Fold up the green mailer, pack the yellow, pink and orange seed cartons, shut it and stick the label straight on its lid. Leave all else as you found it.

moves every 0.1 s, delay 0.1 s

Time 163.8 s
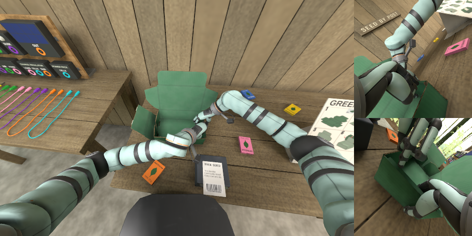C553 R533634336500600500400500504023t513522604i518557605m504557605e600586280 L530620317531589533440545434000t518463568i514457605m505463562e431607276 E500544

R501503500 Li501505498
R501502500 Li501505498
Li501505498
Li501505498
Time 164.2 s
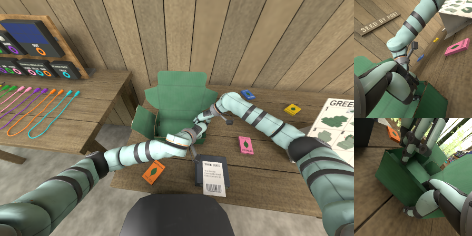C553 R533636336500600501400500504024t513522604i518558605m504557605e600587280 L530620317531589533440545434000t518463568i514457605m505463562e431607276 E500544

Li501505498
Li501505498
Li501505498
Li501505498
Li501505498
Li501505498
Li501505498
Li501505497
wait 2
R501500500t500504500i500496500m500495500
R502501500
Ri500496500
Rt500503500i500496500m500495500
Rt500503500i500496500m500495500
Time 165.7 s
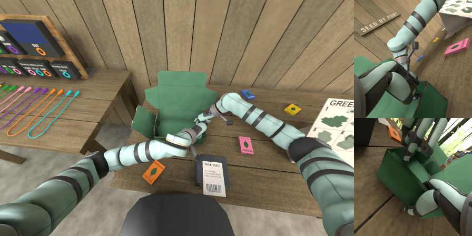C553 R534636336500600501400500504016t513525604i518554605m504553605e600587280 L530620317531589533440545434000t518463568i514457605m505463562e431607276 E500544

Ri500496500m500495500
Rt500503500i500496500m500501500
Rt500503500i500496500
Rt500503500i500499500
